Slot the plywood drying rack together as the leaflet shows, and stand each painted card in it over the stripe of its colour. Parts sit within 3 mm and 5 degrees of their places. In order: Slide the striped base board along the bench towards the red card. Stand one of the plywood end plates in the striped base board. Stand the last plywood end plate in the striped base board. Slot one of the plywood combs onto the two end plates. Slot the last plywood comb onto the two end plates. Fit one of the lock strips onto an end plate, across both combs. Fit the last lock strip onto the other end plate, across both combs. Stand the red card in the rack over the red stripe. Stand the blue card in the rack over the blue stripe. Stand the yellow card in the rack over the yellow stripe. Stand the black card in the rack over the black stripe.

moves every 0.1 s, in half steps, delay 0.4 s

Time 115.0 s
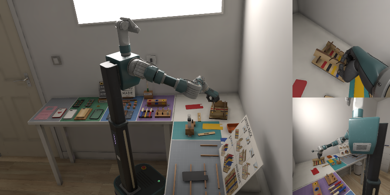C527 R602757695502600504597499476000t517537605i519554609m506545563r490542556l478542551e551686622

R499502499494512495500
R499498499497506497500
hold
hold
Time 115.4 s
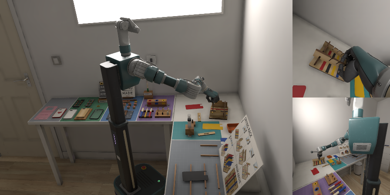C527 R603758695508600499594493466000t517536606i519553608m506545563r490542556l478542551e551688626

hold
hold
hold
hold
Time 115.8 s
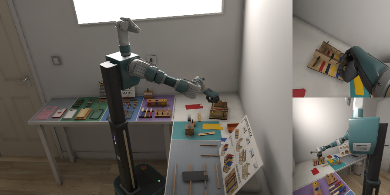C527 R603758695509600497592491462000t518536606i519553608m506545563r490542556l478542551e551689629

R497504500
R497508500501500499500
R499512499503500500500
R500512500
R499512499
R496514502
R497512500
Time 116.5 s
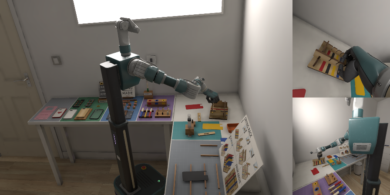C527 R603759695509600498592491462000t518536606i519553608m506545563r490542556l478542551e551689629

R497510500
hold
R497500500
hold
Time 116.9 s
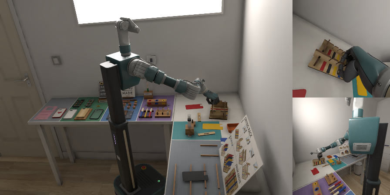C527 R603762695509600499592491462000t518536606i519553608m506545563r490542556l478542551e550690629

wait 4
R497500500t502512494
R497500500500498500500
R497502500
R497506500
R497508500
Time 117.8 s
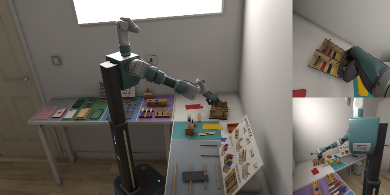C527 R603763695509600498592491462000t518536606i519553608m506545563r490542556l478542551e550691629

R497510500
R497508500
R497510500
R499508501e502498504
